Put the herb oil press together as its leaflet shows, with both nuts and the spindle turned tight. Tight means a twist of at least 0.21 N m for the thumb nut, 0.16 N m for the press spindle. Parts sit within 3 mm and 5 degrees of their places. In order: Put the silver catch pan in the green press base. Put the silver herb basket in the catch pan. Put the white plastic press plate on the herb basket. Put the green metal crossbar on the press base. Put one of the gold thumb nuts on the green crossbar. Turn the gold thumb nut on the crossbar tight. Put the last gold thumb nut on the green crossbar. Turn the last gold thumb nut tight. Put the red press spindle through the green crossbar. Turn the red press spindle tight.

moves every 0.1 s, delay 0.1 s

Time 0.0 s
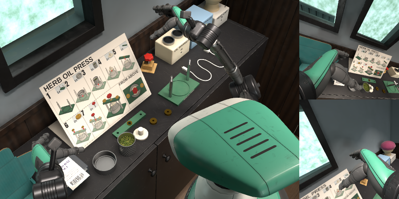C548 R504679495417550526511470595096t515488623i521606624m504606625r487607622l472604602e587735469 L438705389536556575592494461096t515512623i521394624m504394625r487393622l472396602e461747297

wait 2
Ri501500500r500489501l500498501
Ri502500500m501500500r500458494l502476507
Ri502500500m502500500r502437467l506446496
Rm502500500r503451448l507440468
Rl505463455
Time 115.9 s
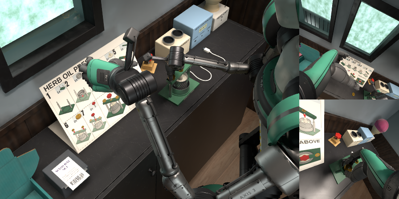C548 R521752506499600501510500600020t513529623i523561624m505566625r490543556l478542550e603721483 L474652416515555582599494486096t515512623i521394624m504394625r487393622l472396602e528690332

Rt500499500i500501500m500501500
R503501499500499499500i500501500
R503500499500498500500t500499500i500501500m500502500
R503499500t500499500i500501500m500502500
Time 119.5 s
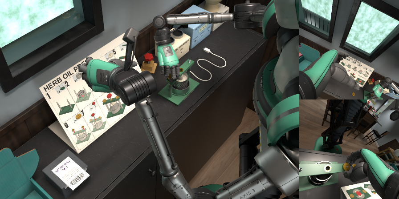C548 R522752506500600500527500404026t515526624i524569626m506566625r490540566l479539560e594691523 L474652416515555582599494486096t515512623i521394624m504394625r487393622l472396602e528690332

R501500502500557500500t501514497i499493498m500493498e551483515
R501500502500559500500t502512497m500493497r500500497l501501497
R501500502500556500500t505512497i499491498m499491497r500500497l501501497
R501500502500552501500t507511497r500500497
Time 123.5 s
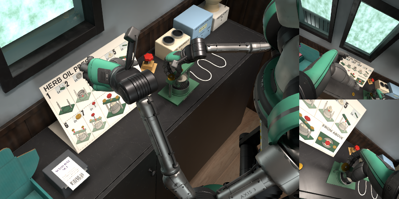C548 R523752507500600499450500586016t508532623i523564625m506561623r491540559l479539553e618716496 L475652416515556582599494486096t515512623i521394624m504394625r487393622l472396602e528690332

R495499495501548500500t505503500i500498500l500500501e454518465
R494499496501534499500t501500500i500501500r500500501
R495499498500519499500t502498500i500501500m500501500
Rt502498500i500501500m500501500
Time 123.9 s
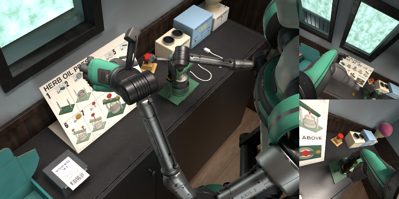C548 R523752506500600500507500600020t506530623i524566625m506563624r491540559l479539554e604721485 L474652416515555582599494486096t515512623i521394624m504394625r487393622l472396602e528690331

R498499500500502500500t502498500i500501500m500501500
Rt502496501i500504500m500504500r500500501
R499500499t506491501i500508500m500510501r500500502l500500502
Rt507490501i500506500m500511501l500500503
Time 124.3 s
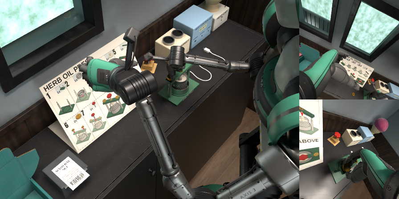C548 R522752506499600500511500599028t508526623i524570625m506567624r491540560l479539554e603721484 L474652416515555582599494486096t515512623i521394624m504394625r487393622l472396602e528690331

R500500500t505494501m500506501r500500502l500500503
Ri500501500r500500502l500500503
R500499500500495500500t501500500r500500502
R499499500500485500500r500500502
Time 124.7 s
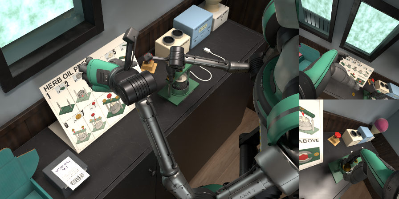C548 R522752506500600500510500599042t514518624i524574625m506575625r491539562l478539558e604721485 L474652416515555582599494486096t515512623i521394624m504394625r487393622l472396602e528690331

R498500500500475500500r500500502l501500501
R498500500500467500500
R499499500500463500500t501503500i500498500m500499500r499501502
R499498500500461501500t501513498i499493499m500494499r499501500l500500499e532481533
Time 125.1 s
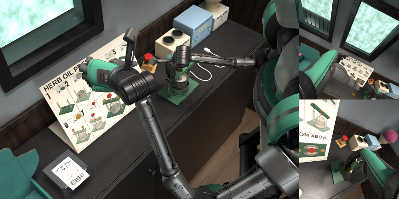C548 R521752506500600500473500596042t514518624i524575626m506575625r491540565l479539559e613718493 L474652416515555582599494486096t515512623i521394624m504394625r487393622l472396602e528690332

R499499500499464501500t500504500i500495500m500496500r500501501l500500501
R500499500499469501500t500503500i500495500m500496500r500500501l500500501
R500499500500479501500t500496501i500496500m500496501
R500500500500490500500i500496500
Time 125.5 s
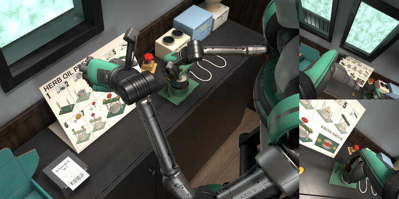C548 R521752505500600500431500573030t515524624i524568625m506570625r490540566l479539560e623710504 L474652416515555582599494486096t515512623i521394624m504394625r487393622l472396602e528690332

R500500500t500501500i500499500m501500500
Rt501514497i499495499m500495498r500500498l500500498
Rt500502500i500498500m500497500r500501500l500500499
Rt500498500m500496500
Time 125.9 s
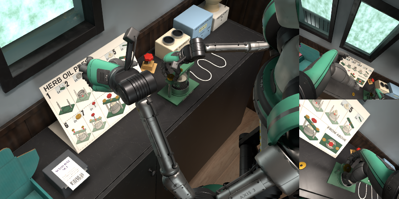C548 R521752505500600500428500569024t515526624i523564625m507566625r490540565l479539559e623710504 L474652416515555582599494486096t515512623i521394624m504394625r487393622l472396602e528690332

Rt501511498i500495499m500496499r500500499
Rt502526492i499489496m499490495r500500497l500500498
Rt503531489i498486495m499487494l501500497
Rr500500497
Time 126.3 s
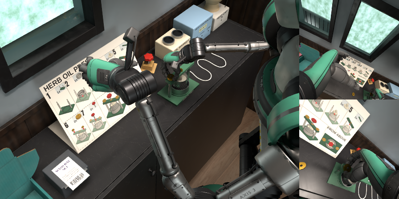C548 R521752505500600500428500570022t516527624i524563625m506565625r490541564l478539558e623710504 L474652416515555582599494486096t515512623i521394624m504394625r487393622l472396602e528690332

R500500500500502500500t502530489i497485495m499485494r500500497l501501498
R500501500500506500500t502531489l501501498
R500502500500512500500t503532488r500500497l500500498
R500503500500518500500t504532487i498485494l500500498
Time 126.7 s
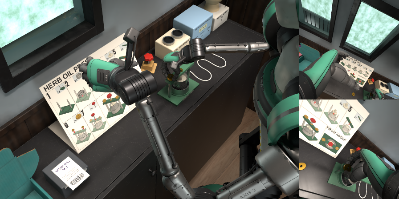C548 R521752505500600500432500573021t514527624i523562625m505565625r490541561l479540555e622711502 L474652416515555582599494486096t515512623i521394624m504394625r487393622l472396602e528690332

R500503500500522500500t505534486i498483494m500483493r500501497l500500498
R500503500500523500500i498484494l500501498
R500503501500524499500t508534486m500483492
R501503501500524499500t511533486r499501498l500501499e479510483
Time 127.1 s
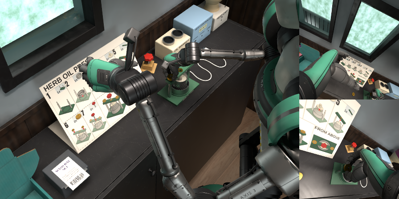C548 R521752505499600500456499590020t509528623i524561624m506565625r490541557l479541552e615717494 L474652416515555582599494486096t515512623i521394624m504394625r487393622l472396602e528690332

R501503500500524499500t513532487i497487495l500501499
R501503500500524499500
R501503500499525499500t515530488i497488495r500501499
R501503500499525499500
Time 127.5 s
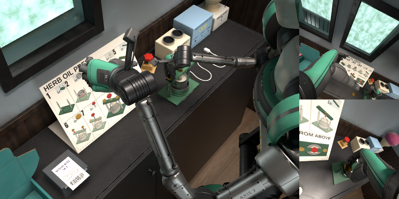C548 R520752506500600500488500599019t507529623i525560624m507566625r490542556l478542551e606720487 L474652416515555582599494486096t515512623i521394624m504394625r487393622l472396602e528690332

R501502500500520499500t517529489r500501500
R501502499500511500500
Rt518530488
Rt506528488m499480491
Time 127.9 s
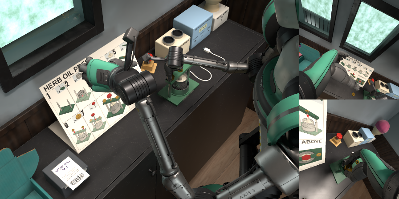C548 R520752506499600500509500600013t522534623i524558623m506566625r490543556l478542551e602721484 L474653416515555582599493486096t515512623i521394624m504394625r487393622l472396602e528690332

Rt494521491i498490497m499483494
R503500496t493509496
Rt493508497m499488496
Rt495505499i499492498
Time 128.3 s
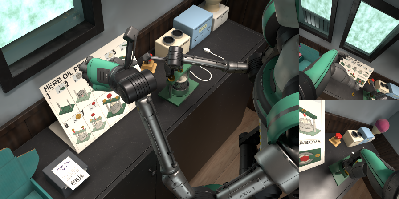C548 R520752507499600500510500599000t526549617i523555623m506559623r490543556l478542551e602721484 L474652416515556582599494486096t515512623i521394624m504394625r487393622l472396602e528690332

Rt494501500i499495498m500493497r500500501l500500501
R502500497500499499500t491487505i500506501m501504500r500500503l500500503
R502500497t490472506i501518501m501515501r500498507l501498506
R502499497499498500500t489468506i501519501m500517501r500498508l501498506
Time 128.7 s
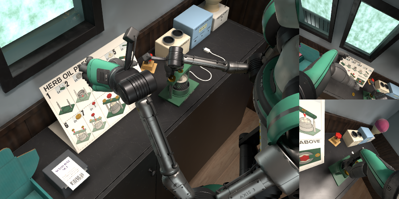C548 R521752506500600501510499600000t525547618i523560625m506561624r490543558l478542553e602721484 L474652416515556582599494486096t515512623i521394624m504394625r487393622l472396602e528690332

R502499497499498500500t489464505i501514500m500513501
R503500495t488464504r500499503l500499503
R503500496500498499500t487469501i500502500
Rt493486499
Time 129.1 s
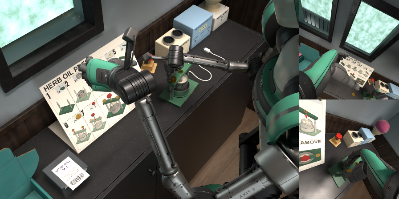C548 R521752506500600500508500600051t514511624i524577625m506577625r490540565l478539559e603721484 L474653416515556582599493486096t515512623i521394624m504394625r487393622l472396602e528690332

Rt501505500
Rt504512501
Rt504511501
R500500500
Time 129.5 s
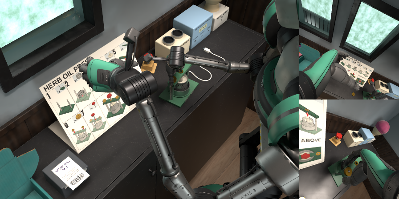C548 R521752506500600500507500600050t513512624i524577625m506577625r490540566l478539559e603721484 L474652416515555582599494486096t515512623i521394624m504394625r487393622l472396602e528690331

hold
R502500497
R503500496
R504500495
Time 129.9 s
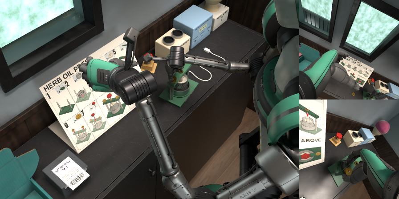C548 R522752505500600500507500600046t515516624i524577625m506577625r490540566l478539559e604721484 L474652416515555582599494486096t515512623i521394624m504394625r487393622l472396602e528690332

R504501496
R503501496
R502500496
R502500497
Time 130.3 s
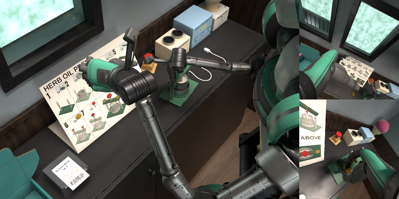C548 R523752503500600500507500600046t515516624i524577625m506577625r490540566l478539559e605721483 L474652416515555582599494486096t515512623i521394624m504394625r487393622l472396602e528690332

hold
hold
R500500500500498500500
R500499499500488500500e510497512
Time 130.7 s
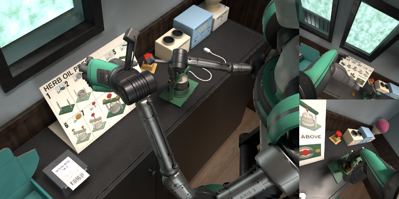C548 R523752503500600500507500600046t515516624i524577625m506577625r490540566l478539559e605722483 L474652416515555582599494486096t515512623i521394624m504394625r487393622l472396602e528690332

R500499499500478500500t501508499i500496500m500496500r500500499l501500499
R501498499500472501500t500501500i500498500m500498500r500500501l501500500
R501498499499471501500t500505500i500493500m500494500r500500501
R501498499499471500500t500508500i500490500m500490500
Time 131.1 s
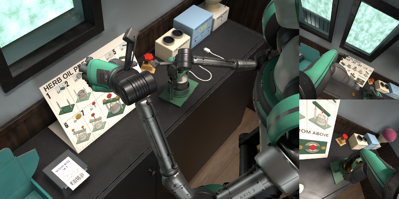C548 R523752502500600500476500597040t515519624i524575625m506574625r490540566l479539559e614718491 L474652416515555582599494486096t515512623i521394624m504394625r487393622l472396602e528690332

R501499500500473500500t501508499i500497499m500497499r500500499l500500499e523484524
R500500500500482501500t502519495i499492498m500492497r500500497l500500498
R500500500t503528490i498487496m499487495l501500497
Rt503532487i498484495m499484494r500500497
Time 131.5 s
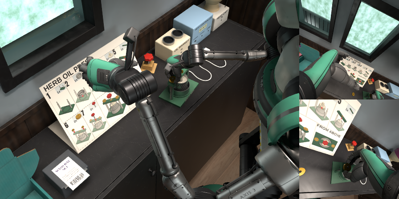C548 R524752502500600500447500585023t516529623i523567624m506567624r490540564l479539558e621714498 L474652416515555582599494486096t515512623i521394624m504394625r487393622l472396602e528690332

Rr500500497l501501497
Rt503531487i498484495m500485494r500500497
Rr500500497l500500498
R500500500500502500500r500500497l500500498
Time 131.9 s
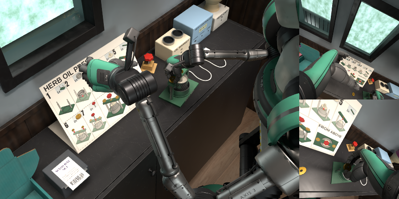C548 R524752502500600500447500585021t515530623i523565624m505566624r490540561l479540555e621714498 L474652416515555582599494486096t515512623i521394624m504394625r487393622l472396602e528690331

R500501500500505500500
R500502500500513499500
R500503500500522499500i498485495r500501498l500501498
R500503500500527499500
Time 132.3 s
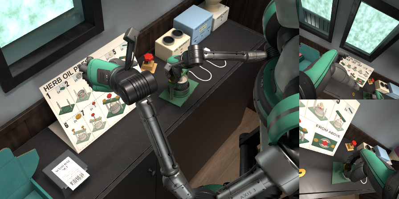C548 R523752502500600500458500591021t513530623i523565624m506566624r490540558l479540553e617717493 L474652416515555582599494486096t515512623i521394624m504394625r487393622l472396602e528690331

R500503500500526499500
R501503500500517499500t510531487m500484494r499501499l500501499
hold
Rt514531487i498487496m499482493r500502499
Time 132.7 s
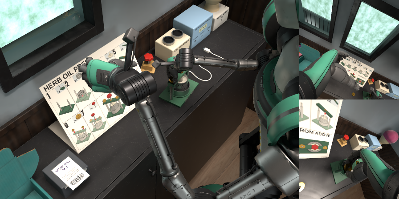C548 R523752502500600500485500599020t508531623i524563624m507568624r490541556l478541551e610720487 L474653415515555582599493486096t515512623i521394624m504394625r487393622l472396602e528690332

hold
Rt512524491i498490497m499486495r500501500
Rt504508498i498497499m500495499r500499500
R502503501500502500500t499500500i499501500m501500500
Rt499499500i499501500m500501500
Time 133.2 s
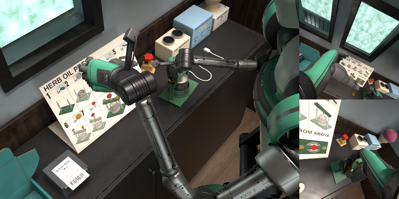C548 R523752502500600500485500599022t508530623i525564624m507568625r490542556l478541551e610720487 L474652416515555582599494486096t515512623i521394624m504394625r487393622l472396602e528690332

R502501500t500499500i500502500m500502500
R501492500499500499500t501498500i500502500m500502500
R499482498499499500500t501498500i500502500m500503500
R494475491500497500500t503490501i499509500m500508500r500498502l501498502e489499505
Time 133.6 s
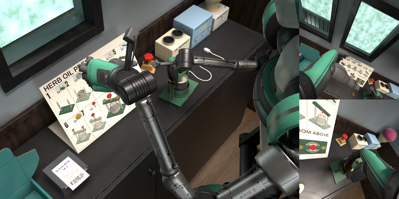C548 R523750502500600500486500599027t508527623i525567625m507571625r490541556l478541551e610720487 L474652416515555582599494486096t515512623i521394624m504394625r487393622l472396602e528690332

R489477483500495500500t505490501m499507500r500499506l500498505
R482493475500493500500t505492501m499504500r500499505l500499504
R478513469500491500500t504496501i500503501l500500506
R478529468500490500500r500501504
